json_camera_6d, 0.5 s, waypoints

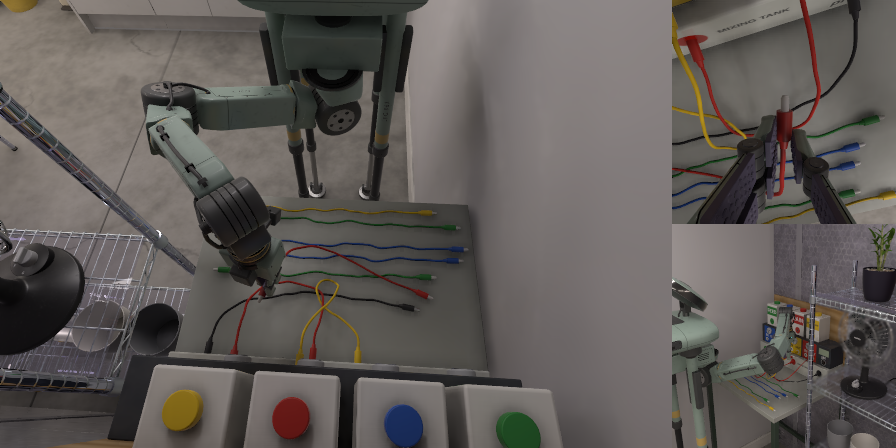R -130 106 662, 0 50 87, -94 -29 17, 12. Base. Camera 802, -2 -45 -89
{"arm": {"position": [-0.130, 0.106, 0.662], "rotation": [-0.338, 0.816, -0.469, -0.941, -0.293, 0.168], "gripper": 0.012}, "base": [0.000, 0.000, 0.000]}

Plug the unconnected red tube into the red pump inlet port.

{"arm": {"position": [-0.129, 0.185, 0.644], "rotation": [-0.059, 0.858, -0.511, -0.998, -0.042, 0.046], "gripper": 0.000}, "base": [0.000, 0.000, 0.000]}
